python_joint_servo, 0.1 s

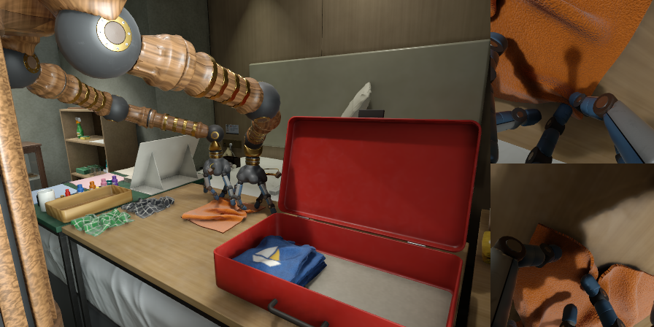R joints 6 76 -108 51 95 -70 -121, 775 19 23, -10 2 -99, -97 23 10, 45, tips 0 -33 177, 144 0 159, 0 31 177, -144 0 160. L joints 34 73 -103 75 76 -74 31, 767 198 38, 0 0 -100, -97 23 0, 2, tips 0 8 179, 116 0 177, 0 -14 179, -116 0 177. Torso joints 396. Base. Camera -184 -768 502, 75 63 -23, 64 -77 -4
right.servo_j([0.096, 1.318, -1.881, 0.890, 1.656, -1.220, -2.110])
right.gripper.move(0.045)
right.move_thumb(0.000, -0.033, 0.177)
right.move_index(0.144, 0.000, 0.159)
right.move_middle(0.000, 0.031, 0.177)
right.move_ring(-0.144, 0.000, 0.160)
left.servo_j([0.592, 1.271, -1.798, 1.306, 1.325, -1.283, 0.548])
left.gripper.move(0.002)
left.move_thumb(0.000, 0.008, 0.179)
left.move_index(0.116, 0.000, 0.177)
left.move_middle(0.000, -0.014, 0.179)
left.move_ring(-0.116, 0.000, 0.177)
torso.move(0.396)
base.move(0.000, 0.000, 0.000)

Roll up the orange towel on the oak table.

right.servo_j([0.096, 1.323, -1.875, 0.889, 1.658, -1.229, -2.112])
right.gripper.move(0.017)
right.move_thumb(0.000, -0.021, 0.172)
right.move_index(0.136, 0.000, 0.165)
right.move_middle(0.000, 0.015, 0.170)
right.move_ring(-0.135, 0.000, 0.167)
left.servo_j([0.593, 1.271, -1.798, 1.307, 1.324, -1.283, 0.549])
left.gripper.move(0.000)
left.move_thumb(0.000, -0.008, 0.170)
left.move_index(0.115, 0.000, 0.177)
left.move_middle(0.000, 0.009, 0.166)
